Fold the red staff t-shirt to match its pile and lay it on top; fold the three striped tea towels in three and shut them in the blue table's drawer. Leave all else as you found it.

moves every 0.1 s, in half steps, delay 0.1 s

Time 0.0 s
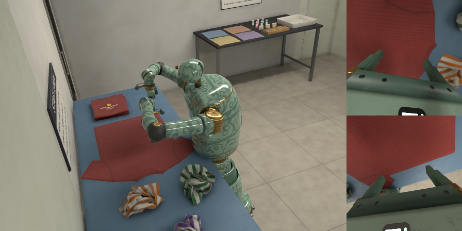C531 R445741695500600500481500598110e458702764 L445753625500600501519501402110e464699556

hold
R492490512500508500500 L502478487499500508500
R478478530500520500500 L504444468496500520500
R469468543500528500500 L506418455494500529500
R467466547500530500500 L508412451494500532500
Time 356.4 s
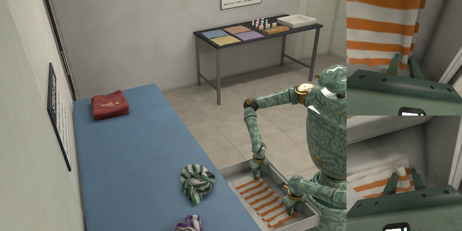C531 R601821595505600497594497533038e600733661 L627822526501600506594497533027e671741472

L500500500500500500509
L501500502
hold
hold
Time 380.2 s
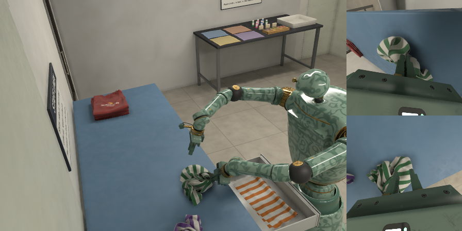C531 R502753581469595499497500600029e569695633 L527779554450575544499550413003e613718491

R506486513499506496500 L508462493514474480500
R506486513500506494500 L509462495514474480500
R508488512500506494500 L509460492515474481500
R512490511501508492500 L512454487515474481500
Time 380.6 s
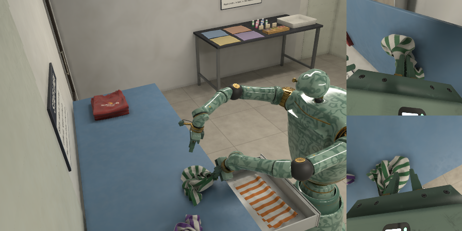C531 R503751583473596500501500600029e569694634 L529771552454577543523557421003e613713490

R513490512498512489500 L515444484517474480500
R513490512497512487500 L517438483517474480500
R513490512497512487500 L517438480516474478500
R513490512498514486500 L517438480516474478500
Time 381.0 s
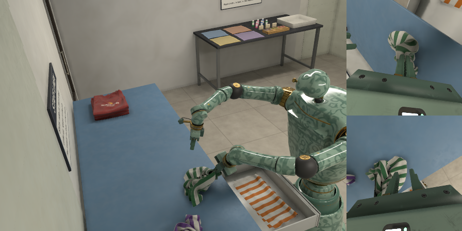C531 R505749586480598501508501600029e569693634 L532760549456579544545561435003e615707486

R513490512498514486500 L517438480517474480500
R515490511497514487500 L517440480517476480500
R513490512498514489500 L515440481517476480500e515466487
R513490512498514489500 L515438481517474480500
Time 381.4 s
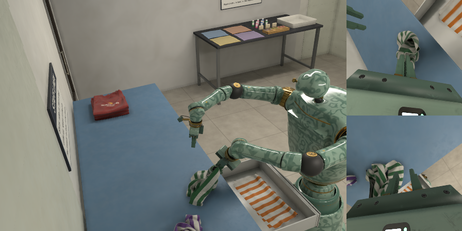C531 R508747588491600500520502598029e569692633 L535746544461580546567559456003e619698481

R515490511498512486497 L518438481517474480500
R515490511498512486500 L518438481517474480500
R515490511497514487500 L515438481516474478500
R513490512497514487500 L515438481516474478500
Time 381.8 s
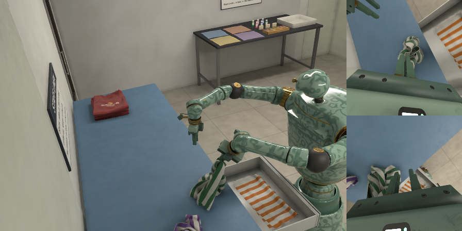C531 R511745590500600499528501596026e570692633 L538734541463579548581553474003e622693479

R511490512497512487500 L515442484515476481500
R508494506499508493500 L509462489509486489500
hold
L501498502500500500500
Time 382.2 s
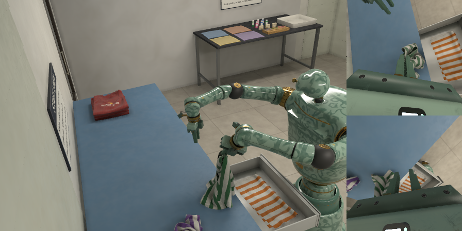C531 R513743592508600497536500593026e570692632 L541723537465579551590544493003e624688478

hold
hold
hold
hold
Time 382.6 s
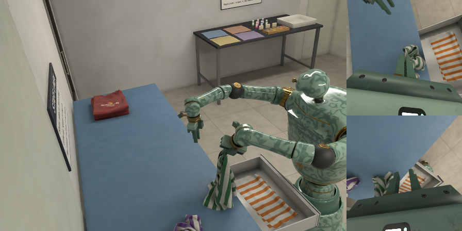C531 R513743592508600497536500593026e570692632 L541723537466579551590544493003e624688478

hold
hold
hold
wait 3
R512498508495508491500 L509476498497506505500
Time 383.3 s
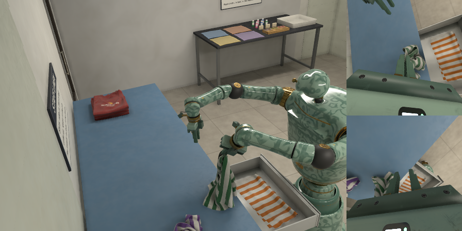C531 R513743592508600497536500593026e570692632 L541723537465579551590544493003e624688478

R523496514490514482500 L516452497494514511500
R527494519487518479500 L521440497492518515500
R527496519487518479500 L521442497492518515500
R527496516487520479500 L520442496492516515500
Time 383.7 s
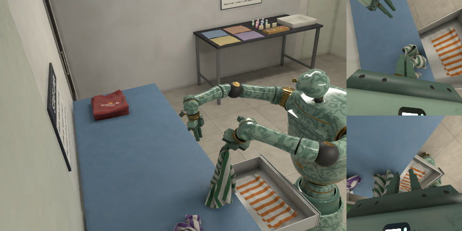C531 R517743595519598489546502589026e569692636 L544714537464578551584551482003e626685477

R526494514487520479500 L519442497492516515500
R526494517487518479500 L520442498490518516500
R526494517487518479500 L521442497490518516500
R527494516486518478500 L520442496492518515500
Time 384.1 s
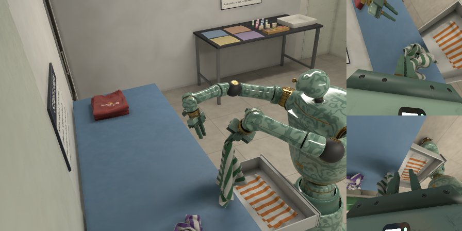C531 R522742599530592477558502582026e569694644 L548702536461577550575558469003e630680476

R526494514487518479500 L520446496491518514500
R528498505486514481500 L529462496488520516500
R531502496484512482500 L539476495485522516500
R533504492483510483500 L543486492483522517500
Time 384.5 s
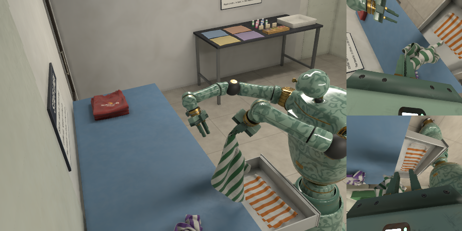C531 R528741600540584463567500574026e570696652 L553693535459577549562563454003e634675475

R532504494481510485500 L543488492483524517500
R533504495481510485500 L543488494483524517500e534486481
R533504495481510485500 L543486494483524517500e534488481
R533502492481510485500 L544486493483524517500
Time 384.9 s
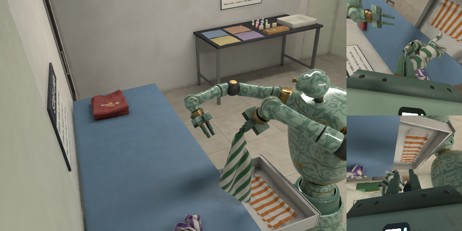C531 R535742599546572448573502568026e572703664 L563690533457577547542563435003e642673469

R533502492483510483500 L544488493482522516500
R532502494483508483500 L542488493482522516500
R530502495481510485500 L543486494483524517500
R532502494481510485500 L543486494483524517500
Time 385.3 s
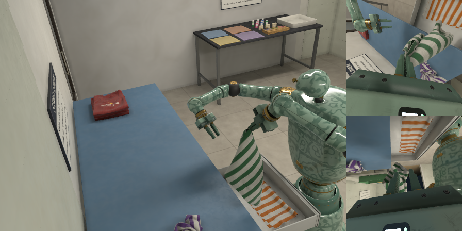C531 R541743597550561438577502563026e574707670 L571688532455577544525559423003e647672466

R532502494480510483500 L544486493483522517500
R532502494481510485500 L542486493483522517500
R527502495484508485500 L540488494483522514500
R519500497489506491500 L526492496489514509500
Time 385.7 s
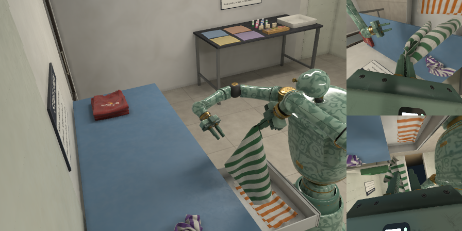C531 R548743596551544426582500557026e578715678 L581685530452577542502549413003e655672462

L509496498497506503500
R500500500499500498500
R500500500
hold
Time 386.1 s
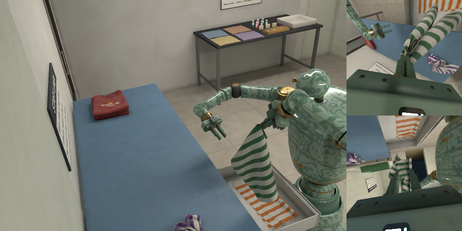C531 R549743596551542425583500556026e579715679 L582685530452577543499548412003e656672461

hold
hold
hold
hold
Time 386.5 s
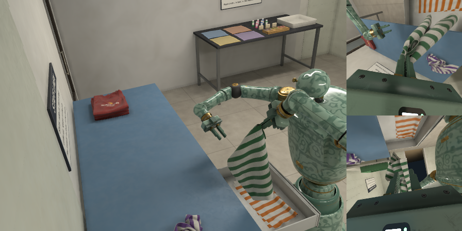C531 R549743596551542425583500556026e579716679 L582685530452577543499548412003e656672461

hold
hold
hold
hold
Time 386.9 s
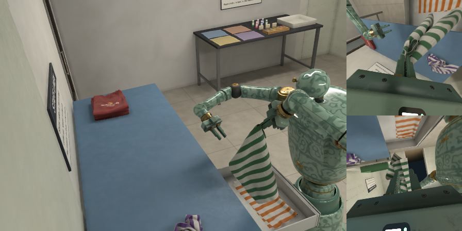C531 R549743596551542425583500556026e579716679 L582685530452577543499548412003e656672461

hold
hold
hold
hold
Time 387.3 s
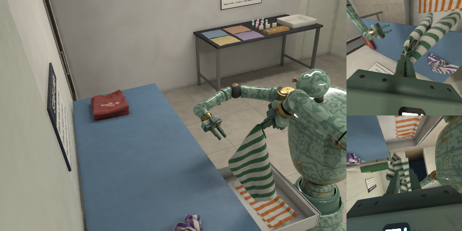C531 R549743596551542425583500556026e579716679 L582685530452577543499548412003e656672461

hold
hold
hold
hold
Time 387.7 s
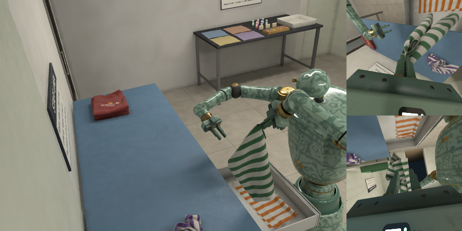C531 R549743596551542425583500556026e579716679 L582685530452577543499548412003e656672461

hold
hold
hold
hold
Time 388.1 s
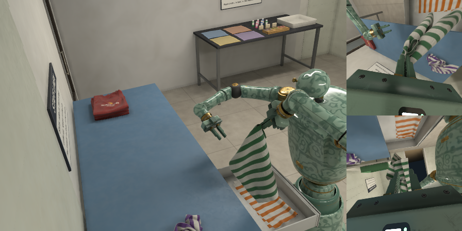C531 R549743596551542425583500556026e579716679 L582685530452577543499548412003e656672461

hold
hold
hold
hold
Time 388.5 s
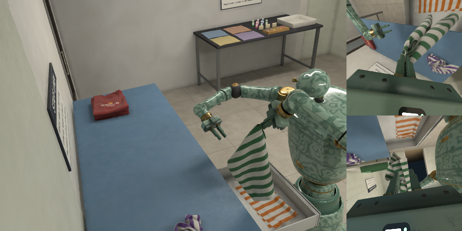C531 R549743596551542425583500556026e579716679 L582685530452577543499548412003e656672461

hold
hold
hold
hold
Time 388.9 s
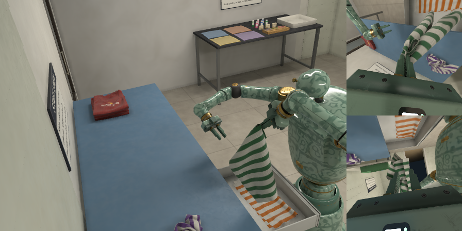C531 R549743596551542425583500556026e579716679 L582685530452577543499548412003e656672461

hold
hold
hold
hold
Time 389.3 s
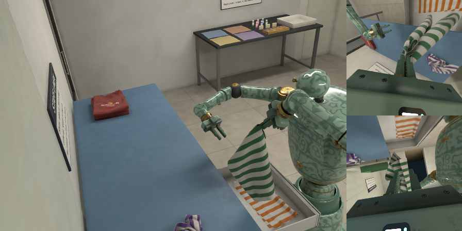C531 R549743596551542425583500556026e579716679 L582685530452577543499548412003e656672461

hold
hold
hold
hold
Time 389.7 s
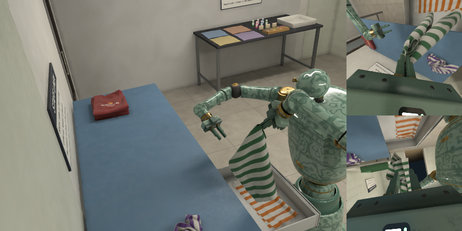C531 R549743596551542425583500556026e579716679 L582685530452577543499548412003e656672461

hold
hold
hold
hold
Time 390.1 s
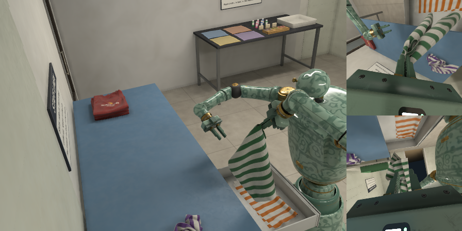C531 R549743596551542425583500556026e579716679 L582685530452577543499548412003e656672461

hold
hold
hold
hold
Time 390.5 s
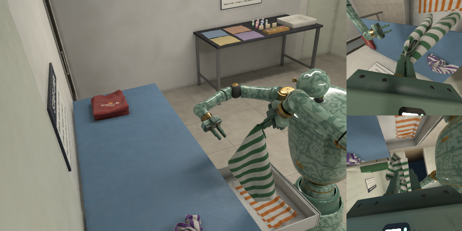C531 R549743596551542425583500556026e579716679 L582685530452577543499548412003e656672461

hold
hold
hold
hold
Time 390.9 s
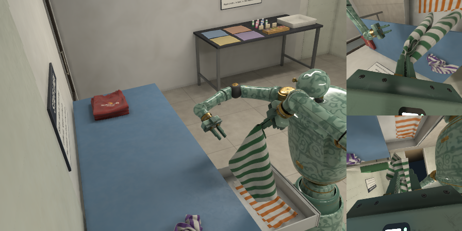C531 R549743596551542425583500556026e579716679 L582685530452577543499548412003e656672461

hold
hold
hold
hold
R512500495499496498500 L512496505502498490500
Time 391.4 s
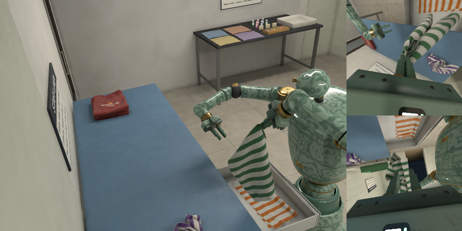C531 R549743596551542425583500556026e579716679 L582685530452577543499548412003e656672461

R521502490496492495500 L521494508504498480500
R525504489495490497500 L525494510506498476500
R525504489495488497500 L525496510506498473500
R526502488495488494500 L525494510506498473500
